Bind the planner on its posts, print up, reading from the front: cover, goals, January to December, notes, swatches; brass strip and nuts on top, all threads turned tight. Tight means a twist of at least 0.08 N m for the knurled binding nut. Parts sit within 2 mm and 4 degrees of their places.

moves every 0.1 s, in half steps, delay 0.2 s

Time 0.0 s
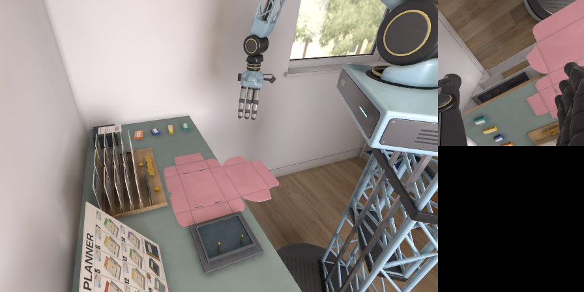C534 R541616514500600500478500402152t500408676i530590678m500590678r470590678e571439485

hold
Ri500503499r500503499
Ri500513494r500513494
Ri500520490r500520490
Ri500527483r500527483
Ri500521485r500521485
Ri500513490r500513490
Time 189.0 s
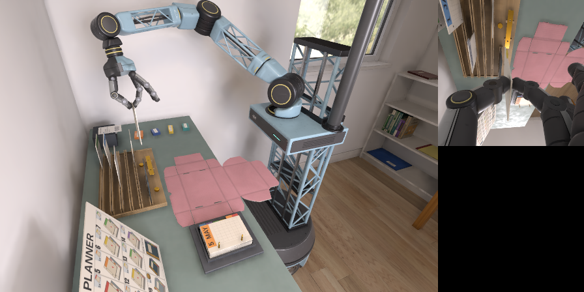C534 R419598469526594478588487545000t500487676i530596676m500509678r470596676e486530563

R561510417478494486500t500502499i500509495r500509495e480538507
R559508418478494486500i500508495r500508495
R559508418478494486500i500507496m500497499r500507496
R561508417478494486500i500505497r500506497
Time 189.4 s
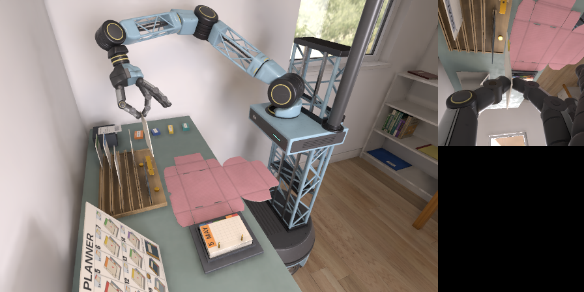C534 R431600453534588467585486550000t500487676i530605671m500509678r470605671e484534564

R560510420478494486500i500504498r500504497
R560510420478494486500i500503498r500502498
R561508417478494486500r500502498
R561508417479494488500i500502498
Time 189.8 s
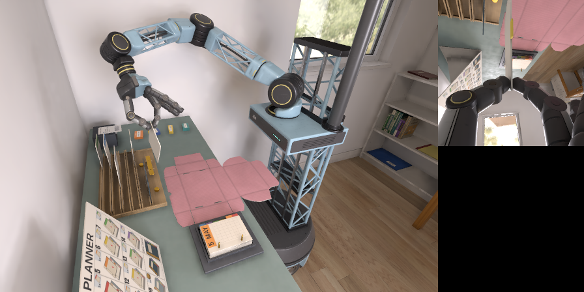C534 R445602434545578455581486557000t500487675i530613666m500510678r470612667e477544562

R559510418479494488500i500501499r500502499
R559510418478496486500t500501500i500501499
R561510417478496486500
R561508417477494489500
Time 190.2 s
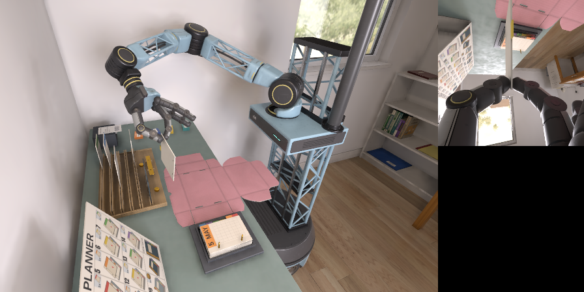C534 R458603416553566447577487562000t500487676i530614665m500510678r470615665e471554557

R561508417477494489500
R559510418478496486500
R559512418478496486500
R561512417478494486500
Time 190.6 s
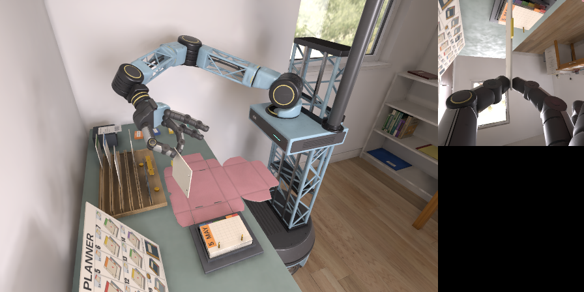C534 R471605398561553441573491567000t500487676i530615665m500510678r470615665e464566550

R561510414479494488500
R559510418479496488500
R551508431482496488500e481596450
R539508448486498491500e484592457
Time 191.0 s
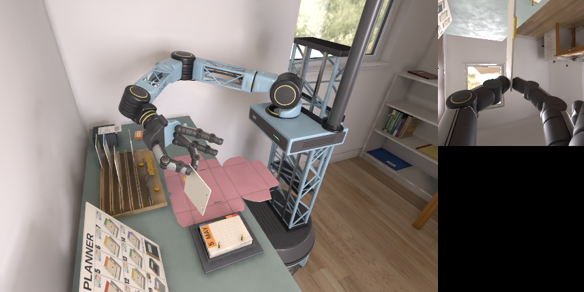C534 R485607380568538437569495572000t500486676i530615665m500509678r470615665e459581538

R519504469e494556477
R507500490496500498500e498520494
Re500506500
hold
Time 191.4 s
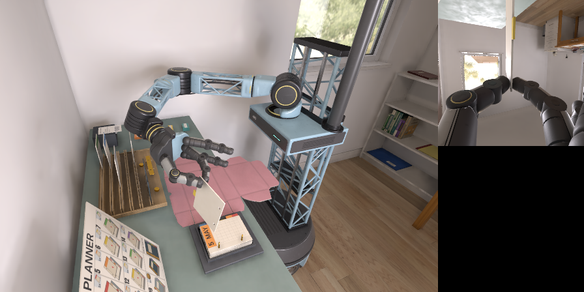C534 R490607373570531436568496573000t500486676i530615665m500509678r470615665e457594532

Rt500504498i500501499m500495497r500501499
Rt500510495i500499501m500486493r500499501
Rt500517492i500495504m500476487r500495504
R501508502505504494500t500519490i500492505m500471484r500492505
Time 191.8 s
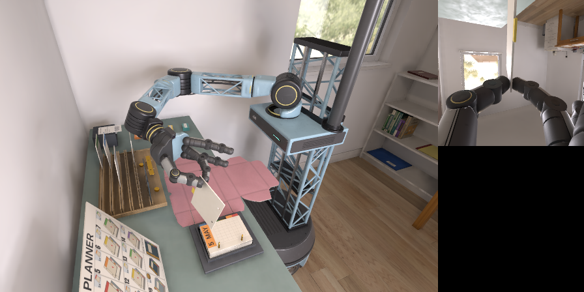C534 R490607373570530436568496573000t500487676i530615665m500509678r470615665e457594532

R501516502509508486500i500492505r500492505
R501524504514510478500i500492505r500492505
R499528506516512471500t500518491i500492505r500492505
R500530507518514470500i500492504r500492504
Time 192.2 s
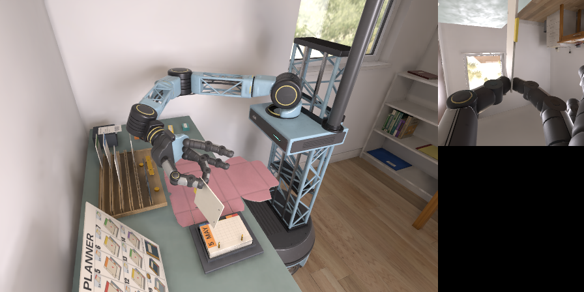C534 R490610373570529435570488570000t500489675i530607670m500508677r470607670e457594533

R500530507518514470500
R502528506516514471500i500496502r500496502
R501530504517514473500i500497501r500496501
R500530507519512472500
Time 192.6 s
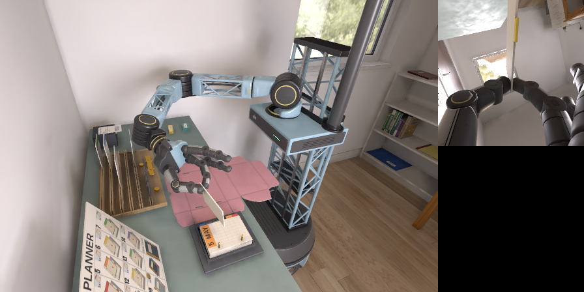C534 R490616374569522431572464560000t500489675i530598675m500508677r470598675e458598537

R500532507518512470500
R500532507518514470500
R503532508518514470500
R503534508517514473500
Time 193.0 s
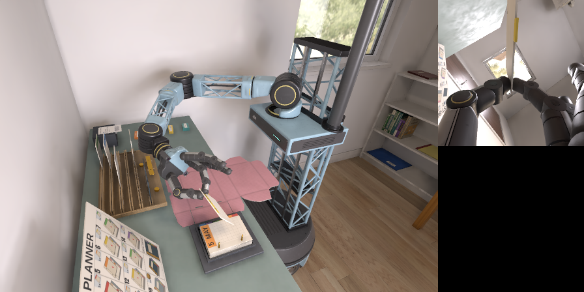C534 R490623376566517427566441546000t500489675i530595676m500508677r470594676e459601540

R500538507517514473500
R500538507518512470500
R501540509518512470500
R501542509519514472500
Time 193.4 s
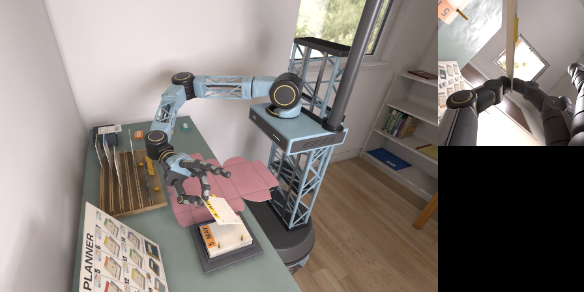C534 R490630377561513422556423531000t500489675i530595676m500508677r470594676e460604545

R503542508519514472500
R503544508519514472500
R501544509518514470500
R501542509516514471500
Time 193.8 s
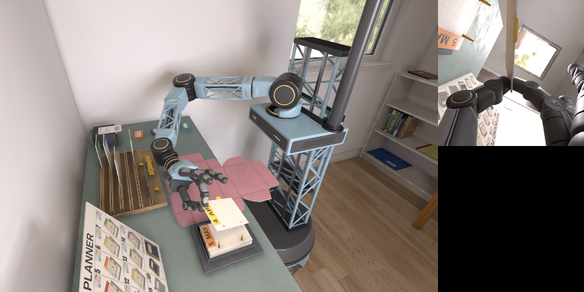C534 R491639379556511418539409514000t500489675i530595676m500508677r470594676e461607548

R501544509517514473500
R503544508519512472500
R501542509519512472500
R502536506515512477500
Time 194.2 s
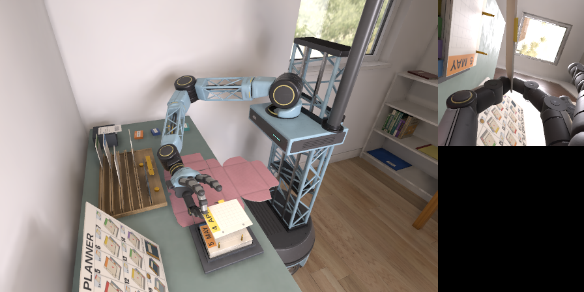C534 R491648380549511414519402499000t500489675i530595676m500508677r470594676e463611551

R502526506510508483500
R501514504506504491500
hold
hold
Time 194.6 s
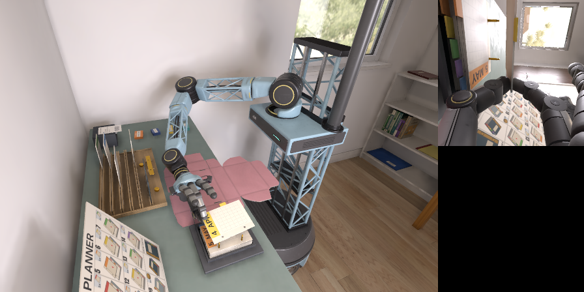C534 R491655382545512411502401488000t500489675i530595676m500508677r470594676e464614554

R502502499501506502500
R502504499501510502500
R500504500500512503500
R500504500500512503500
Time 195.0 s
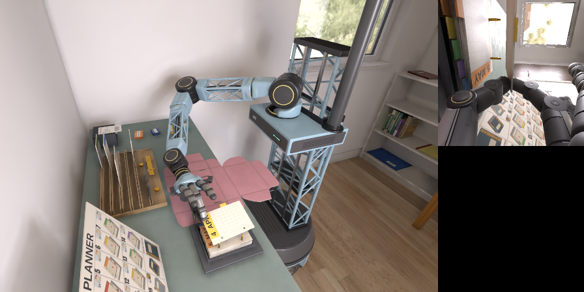C534 R491656382541513410502401487000t500489675i530595676m500508677r470594676e465614555

R500504500501510502500
R500504500501508502500
hold
hold
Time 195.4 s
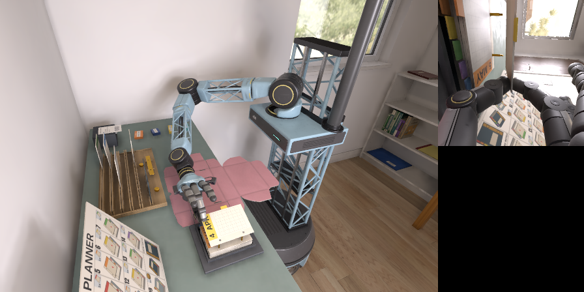C534 R491657382535513407503401487000t500489675i530595676m500508677r470594676e466617557

hold
R502502499498498501500
R502506499
R500510500
R500510500
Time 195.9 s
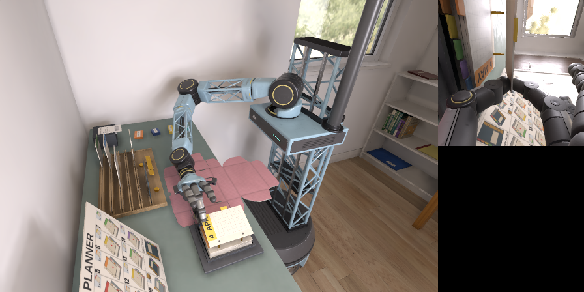C534 R491657381534513407504401487000t500489675i530595676m500508677r470594676e466618557

R499512498
R499514498
R502508499506500501500
R504500499512500503500
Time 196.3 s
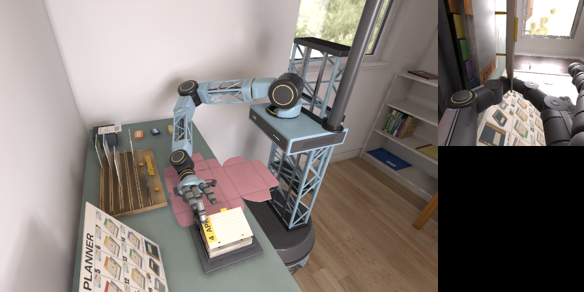C534 R491660381535513407504401487000t500489675i530595676m500508677r470594676e467621557

R505494497516500506500
R502496496515500507500
R502498496
R502500499504500502500
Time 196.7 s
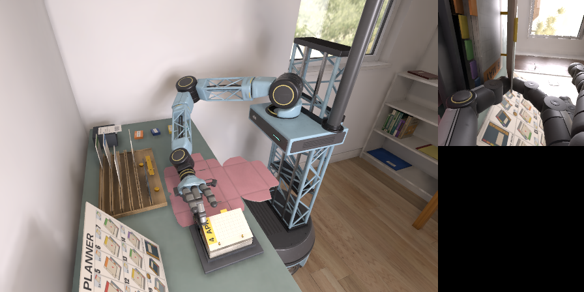C534 R491660381534520408506402481000t500489675i530595676m500508677r470594676e464611555

R502500499
hold
hold
hold
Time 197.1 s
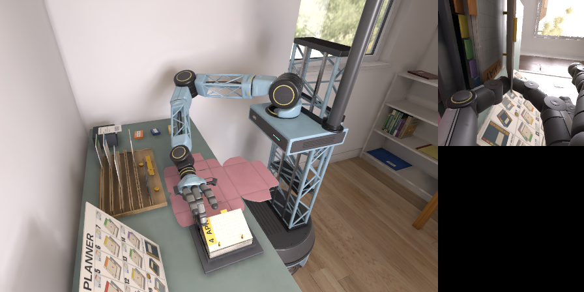C534 R491660380534525409508403477000t500489675i530595676m500508677r470594676e463605552

Rt500513494i500499501m500478489r500500501
R503500500t500509496m500485493
R506500501t500506498m500489496r500499501
R510500503t500504498m500492497
R519500506t500503499i500501499m500494498r500501500
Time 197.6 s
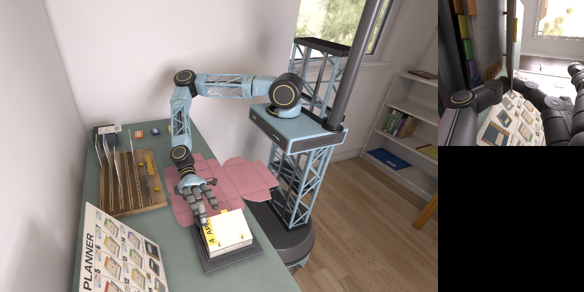C534 R491660381533525409508403477000t500488675i530595676m500508677r470595676e463605552

R531500509t500502499i500504498m500495498r500504498
R533500511i500508496m500497499r500508496
R528498512t500502500i500511495r500511494
R517498507t500501500i500511494m500498499r500511494
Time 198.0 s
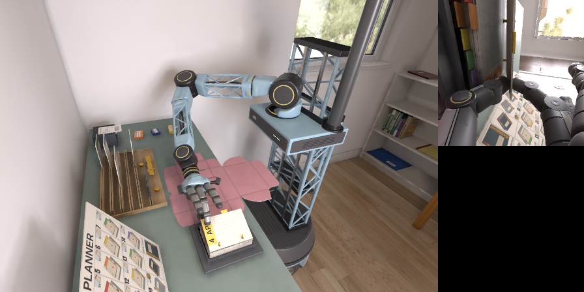C534 R496660382533525409508403477000t500487675i530598675m500509678r470598675e463606554

Ri500510494r500510494
Ri500508494m500498499r500509494
Ri500507495r500507495
Rt500501500i500504497m500499500r500504497
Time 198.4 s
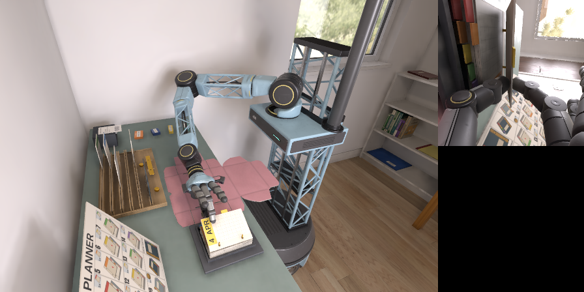C534 R498660383533525409508403477000t500487676i530610668m500509678r470610668e464606555

Ri500499501r500498501
R498498501t500499500i500496503m500501500r500496503
R498496504r500496503
R495494511t500499500
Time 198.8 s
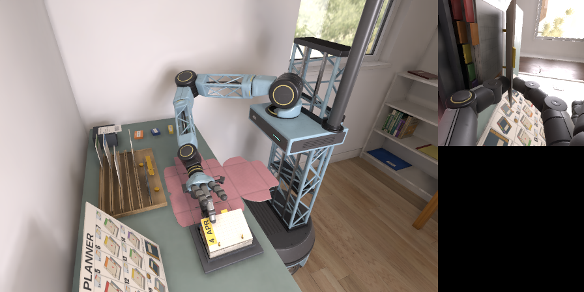C534 R498660383534525409508403477001t500486676i530613666m500510678r470612666e464606555

R489496530t500498500m500501500
R483494544500498500500t500498500m500502500e513472535
R483474542503490508500e505428521
R487450527506484515500m500502500r500501499e497388492
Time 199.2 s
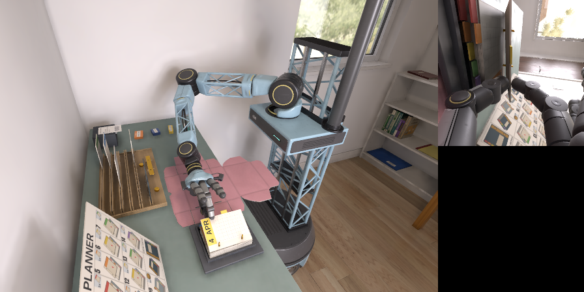C534 R496659388534525409508403476003t500484676i530611668m500511678r470610668e465604558

R490434517508478521500i500506495m500502500r500507495e496368478
R489426515509474523500i500510493r500511492e503372476
R476430522510472525500i500511492r500511492e510376480
R463440531510472525500i500507494r500507494
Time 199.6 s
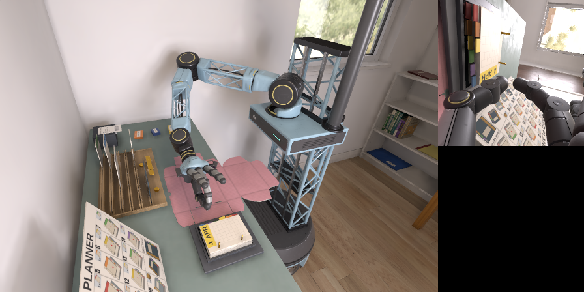C534 R494648394541533415523406475006t500483676i530613666m500513678r470614665e465584560

R447452543510472525500i500504497r500504496
R433460551509472523500i500503497
R423472558509474523500
R418482561509476523500i500502498r500501499
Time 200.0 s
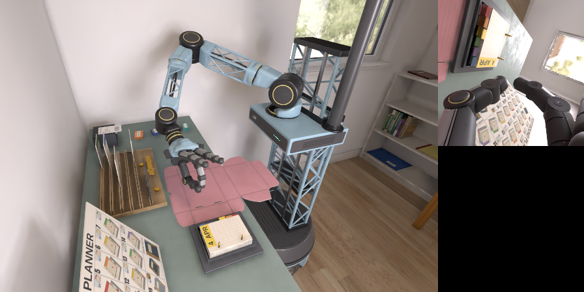C534 R485637402549547427544414474007t500483676i530622659m500514678r470623658e469560557

R415486563509476523500
R413488565508476521500
R413490565510476520500
R415492563510478520500
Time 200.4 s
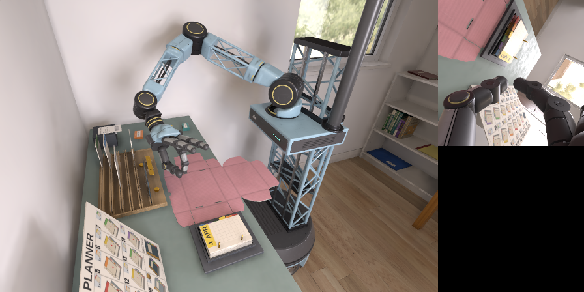C534 R465633417552561440564426480007t500483676i530625657m500514678r470624657e473549557

R415492563511478522500
R416490565511478522500
R416490565508478521500
R415492563508476521500
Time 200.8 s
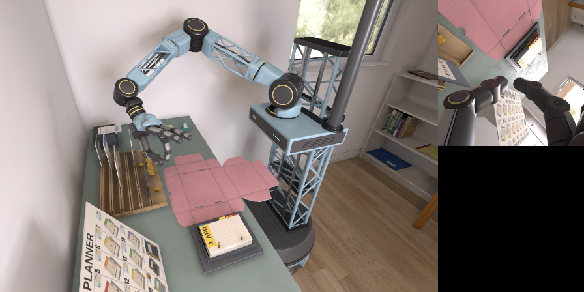C534 R450631429551571451576436486007t500483676i530625657m500514678r470624657e473546556

R416492565511476522500
R417490562511478522500
R418490564509478523500
R415492566509478523500
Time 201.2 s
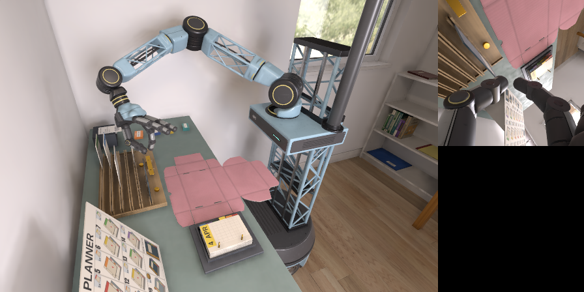C534 R432629444547581464586449497007t500483676i530625657m500514678r470624657e473544553

R416492565511478522500e492508489
R417492562511478522500
R416494565509478523500
R416492565509478523500
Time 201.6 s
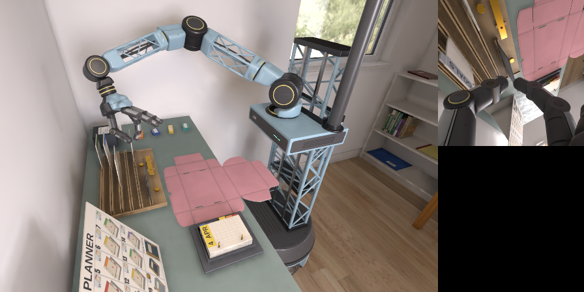C534 R414626458539589476592463509007t500483676i530625657m500514678r470624657e472544551

R416492565509478523500
R415494563509478523500
R413498560509478523500
R412504556511480522500e488516479
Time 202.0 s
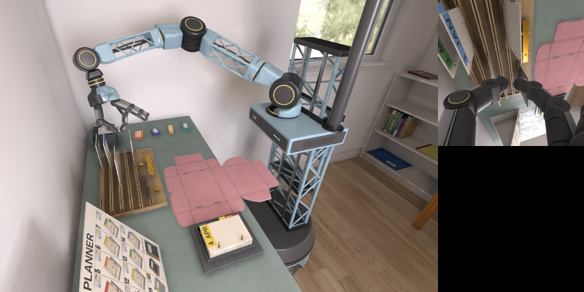C534 R396624472527595486594476523007t500483676i530625657m500514678r470624657e471544548

R409518541508484519500e478532469
R409530521506488515500e469544453
R424536500e469548446
R446536490503498505500
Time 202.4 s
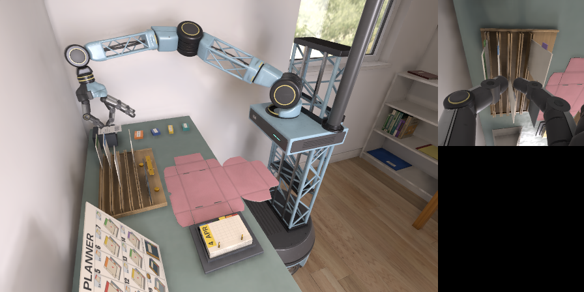C534 R377626482516598494593487535007t500483676i530625657m500514678r470624657e468549543

R471524491
hold
hold
R500502500
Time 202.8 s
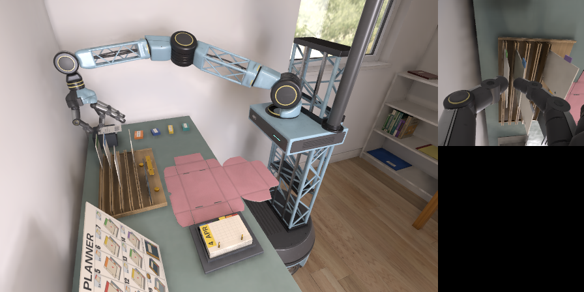C534 R367631481514599496592489537007t500483676i530625657m500514678r470624657e462557533

hold
hold
hold
R500502500
hold
